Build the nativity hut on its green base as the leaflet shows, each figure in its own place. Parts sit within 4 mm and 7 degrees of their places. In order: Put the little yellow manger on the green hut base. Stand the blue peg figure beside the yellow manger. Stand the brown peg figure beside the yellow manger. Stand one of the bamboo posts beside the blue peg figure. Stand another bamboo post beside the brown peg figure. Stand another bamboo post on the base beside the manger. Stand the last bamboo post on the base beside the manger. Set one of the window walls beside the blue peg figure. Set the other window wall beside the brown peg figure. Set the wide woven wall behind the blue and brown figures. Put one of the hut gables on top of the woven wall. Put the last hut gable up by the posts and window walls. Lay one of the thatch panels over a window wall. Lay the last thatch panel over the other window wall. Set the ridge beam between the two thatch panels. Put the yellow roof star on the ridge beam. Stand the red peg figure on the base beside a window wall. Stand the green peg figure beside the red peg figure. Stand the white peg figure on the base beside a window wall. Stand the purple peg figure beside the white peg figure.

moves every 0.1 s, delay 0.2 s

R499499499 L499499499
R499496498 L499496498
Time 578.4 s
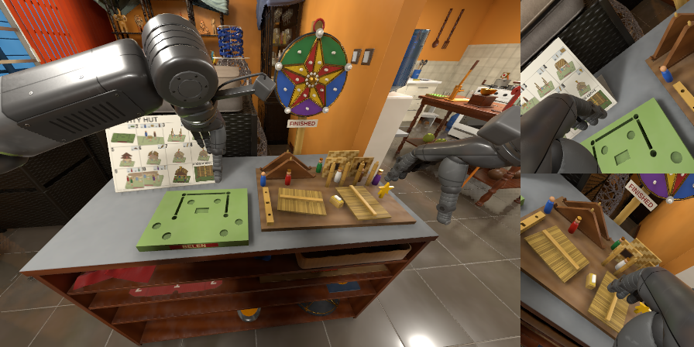C535 R573554313500600500486500599096t515488623i521606624m504606625r487607622l472604602e632543247 L475551335500600500514500401096t515512623i521394624m504394625r487393622l472396602e406525283 E492527

R499490498e500489495 L499490498e503502503
R499482497501500500500e500478491 L500482497501500500500e505502504
R499475497e500469489 L499476497e507497503
R499473497e499465489 L499472497e507491501
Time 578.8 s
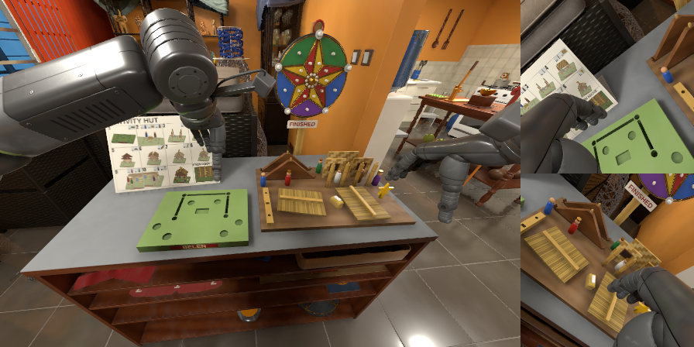C534 R573553314500600500486500599096t515488623i521606624m504606625r487607622l472604602e632541246 L475550336500600500514500401096t515512623i521394624m504394625r487393622l472396602e407528285 E492527

R499475499e499467490 L499475498e507490500
R499480500e499472492 L499481500e505490500
R499482500e500475493 L499483500e504489499
R499481500e500473492 L499481500e504487498
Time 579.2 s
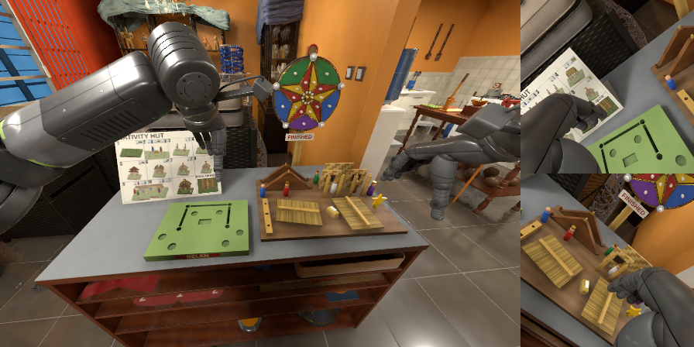C532 R573553319500600500486500599096t515488623i521606624m504606625r487607622l472604602e630537247 L474550341500600500514501401096t515512623i521394624m504394625r487393622l472396602e409533290 E492527

R499479499e499470492 L499479500e505487499
R499478499e499470492 L499479499e505487499
R499479499e499471493 L499480499e505487499
R499479500e499470493 L499480500e505487499
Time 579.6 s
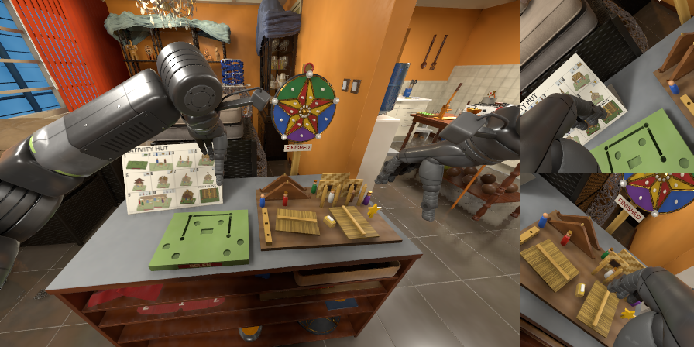C530 R572555323500600500486500599096t515488623i521606624m504606625r487607622l472604602e629534248 L473551345500600500514501401096t515512623i521394624m504394625r487393622l472396602e410538294 E492527

R499477500e498467493 L499478500e506487500
R499477501e498466493 L498478500e506488501
R499480500e498469494 L498482500e506491501
R498487500e499477496 L499488500e506497502
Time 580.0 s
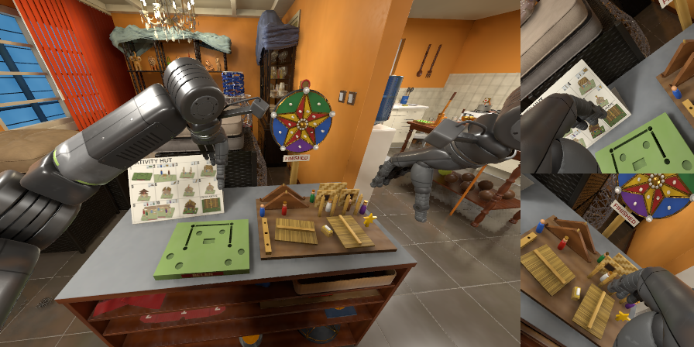C529 R571556327500600500486500599096t515488623i521606624m504606625r487607622l472604602e628531249 L473553349500600500514500401096t515512623i521394624m504394625r487393622l472396602e412543297 E492527

R498494500500500500500e499487497 L499495500499500500500e506504503
L499499500
hold
hold
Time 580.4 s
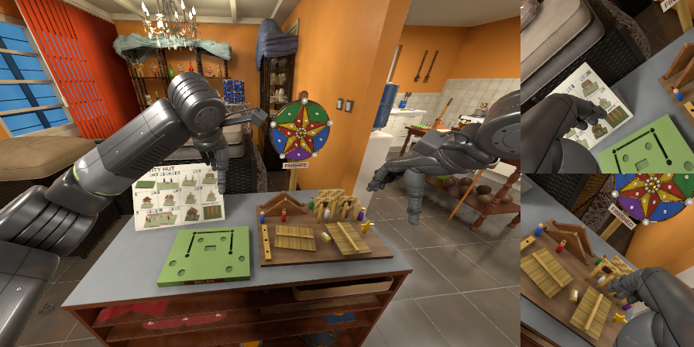C528 R571559328500600500486500599096t515488623i521606624m504606625r487607622l472604602e627530249 L472556350500600499514499401096t515512623i521394624m504394625r487393622l472396602e414549299 E492527

hold
hold
B500499500
B502494500
B504487499
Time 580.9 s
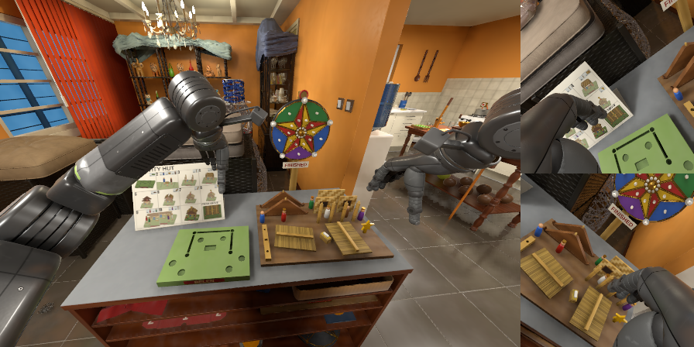C528 R571559328500600500486500599096t515488623i521606624m504606625r487607622l472604602e627530249 L472556350500600499514500401096t515512623i521394624m504394625r487393622l472396602e414548299 E492527

B506480499
B508474499
B510467499
B511461498
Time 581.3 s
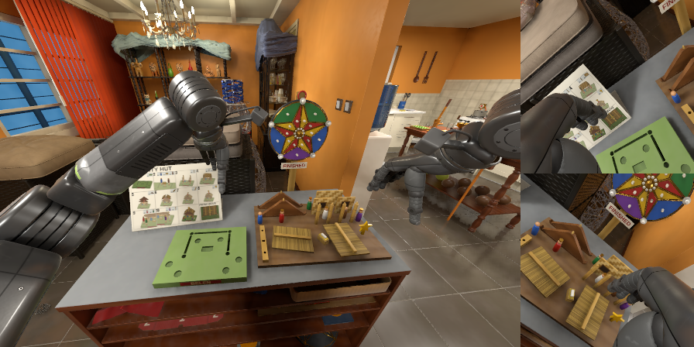C528 R571558328500600500486500599096t515488623i521606624m504606625r487607622l472604602e630530250 L473556350500600500514500401096t515512623i521394624m504394625r487393622l472396602e416548300 E492527

B513456498
B514452498
B516448498
B517444498
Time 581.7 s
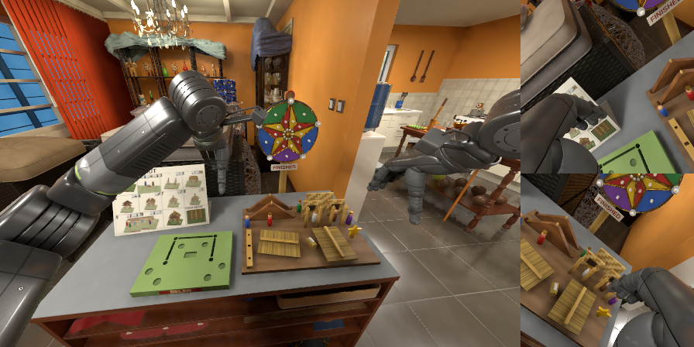C528 R571558328500600500486500599096t515488623i521606624m504606625r487607622l472604602e631530250 L473556350500600500514500401096t515512623i521394624m504394625r487393622l472396602e417548301 E492527

B517442498
B518439498
B518439497
B518438497
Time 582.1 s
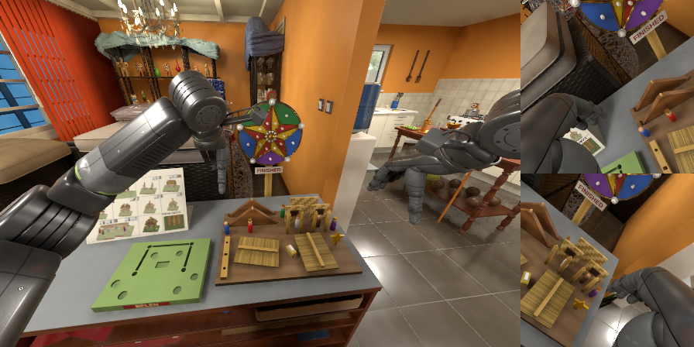C528 R571559328500600500486500599096t515488623i521606624m504606625r487607622l472604602e631530250 L473556350500600499514500401096t515512623i521394624m504394625r487393622l472396602e417548301 E492527

B518438497
B518439498
B517441498
B517444498
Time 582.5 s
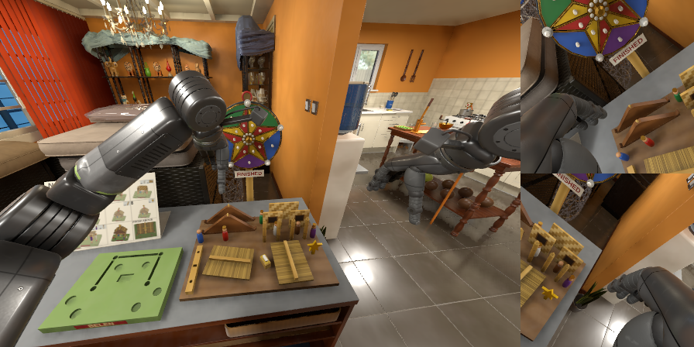C528 R571559328500600500486500599096t515488623i521606624m504606625r487607622l472604602e630530250 L472556350499600500514500401096t515512623i521394624m504394625r487393622l472396602e417548301 E492527

B516446498
B515452498
B513455498
B512461498
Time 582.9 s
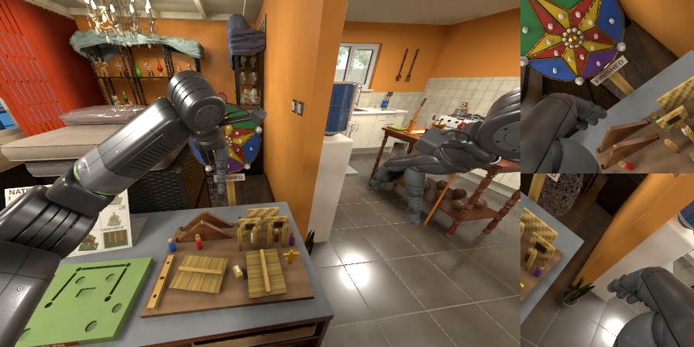C528 R571559328500600500486500599096t515488623i521606624m504606625r487607622l472604602e629529249 L472556350499600499514499401096t515512623i521394624m504394625r487393622l472396602e415548300 E492527

B510466498
B508472499
B506479499
B504485500
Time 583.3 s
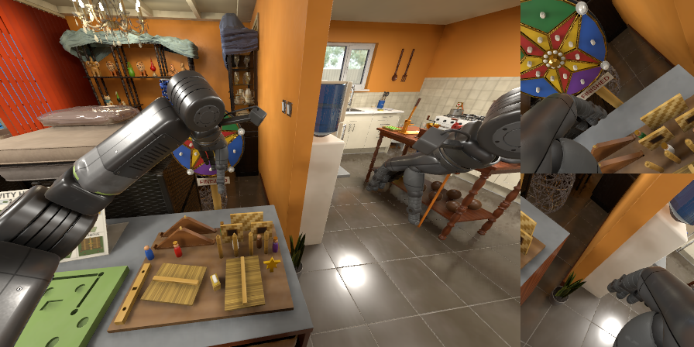C528 R570559328500600500486500599096t515488623i521606624m504606625r487607622l472604602e627529249 L472556350499600499514499401096t515512623i521394624m504394625r487393622l472396602e414548299 E492527

B502493500
hold
hold
hold
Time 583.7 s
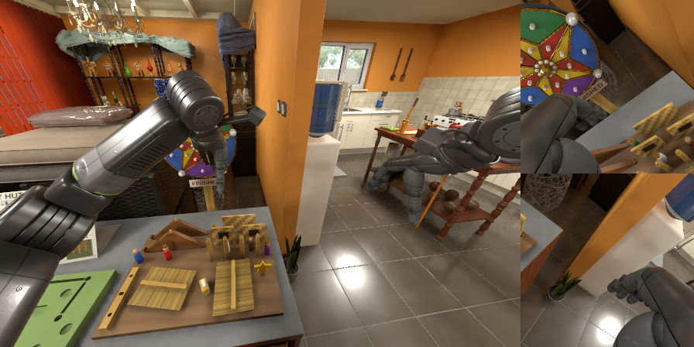C528 R570559328500600500486500599096t515488623i521606624m504606625r487607622l472604602e626529248 L472556350499600499514500401096t515512623i521394624m504394625r487393622l472396602e412548299 E492527

hold
hold
hold
hold
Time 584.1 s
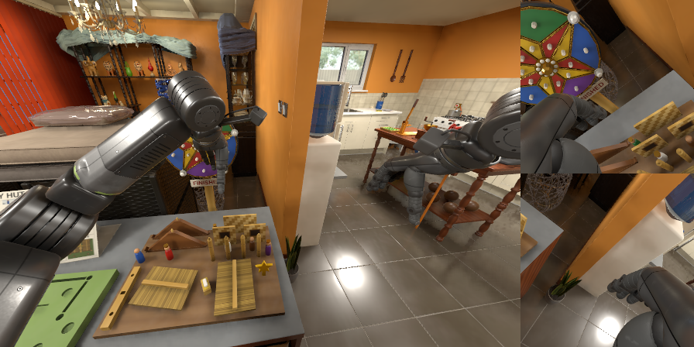C528 R571558328500600500486500599096t515488623i521606624m504606625r487607622l472604602e628530249 L473556350500600499514500401096t515512623i521394624m504394625r487393622l472396602e414548299 E492527

hold
E502501
R499499499 L499499499 E519513
E548533
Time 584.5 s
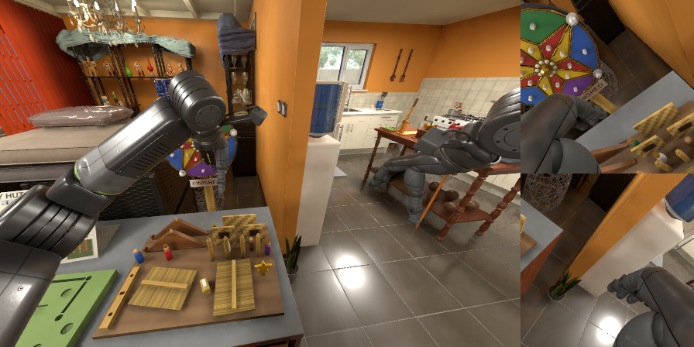C528 R571559328500600500486500599096t515488623i521606624m504606625r487607622l472604602e627529249 L472556350499600500514500401096t515512623i521394624m504394625r487393622l472396602e413548299 E492527

E579553
E596564
E590560
E564543
